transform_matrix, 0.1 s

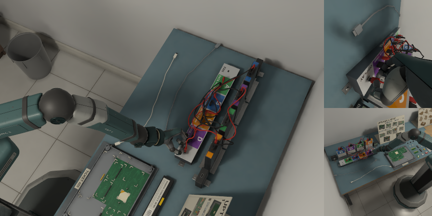R 448 -569 58, -16 -72 -67, 99 -10 -13, 2, tips 17 35 106, 19 60 109, 6 46 63. Base. Camera 5 -804 1431, 37 26 -89, 45 -89 -7
matrix: -0.030 0.987 -0.158 0.448 0.683 -0.095 -0.724 -0.569 -0.729 -0.130 -0.672 0.058; gripper: 0.002; thumb: 0.017 0.035 0.106; index: 0.019 0.060 0.109; middle: 0.006 0.046 0.063
base: 0.000 0.000 0.000

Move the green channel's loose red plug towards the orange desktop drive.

matrix: 0.041 0.984 -0.173 0.447 0.735 -0.147 -0.662 -0.569 -0.677 -0.100 -0.729 0.056; gripper: 0.000; thumb: 0.018 0.041 0.103; index: 0.019 0.055 0.106; middle: 0.006 0.045 0.063
